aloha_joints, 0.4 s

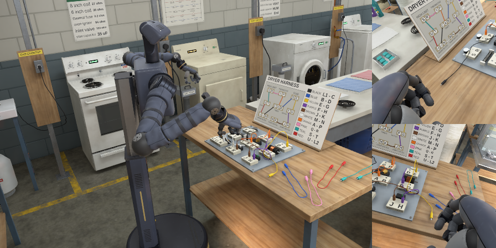R joints -44 54 67 122 99 -81 -1, 319 -433 271, -6 34 -94, 98 17 0, 14, tips 17 27 106, 17 67 108, 7 44 74, -10 41 66, -22 39 60. L joints 79 121 -84 123 119 -51 -12, 321 431 271, -6 -33 -94, -99 17 0, 13, tips 17 -27 106, 18 -67 108, 6 -44 74, -10 -40 66, -21 -39 60. Torso joints 817. Base. Camera -26 -1681 865, 12 92 -38, 98 -16 -8
[1.385, 2.104, -1.466, 2.141, 2.083, -0.888, -0.202, 0.14, 0.017, -0.027, 0.106, 0.018, -0.067, 0.108, 0.006, -0.044, 0.074, -0.010, -0.040, 0.066, -0.021, -0.039, 0.060, -0.776, 0.939, 1.174, 2.133, 1.735, -1.422, -0.023, 0.14, 0.017, 0.027, 0.106, 0.017, 0.067, 0.108, 0.007, 0.044, 0.074, -0.010, 0.041, 0.066, -0.022, 0.039, 0.060, 0.817, 0.000, 0.000, 0.000]

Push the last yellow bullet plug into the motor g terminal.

[1.386, 2.107, -1.469, 2.138, 2.086, -0.889, -0.208, 0.14, 0.017, -0.027, 0.106, 0.018, -0.067, 0.108, 0.006, -0.044, 0.074, -0.010, -0.040, 0.065, -0.021, -0.039, 0.059, -0.775, 0.945, 1.167, 2.135, 1.731, -1.416, -0.017, 0.14, 0.017, 0.026, 0.106, 0.017, 0.067, 0.108, 0.007, 0.044, 0.073, -0.010, 0.041, 0.065, -0.021, 0.039, 0.060, 0.817, 0.001, 0.000, -0.085]
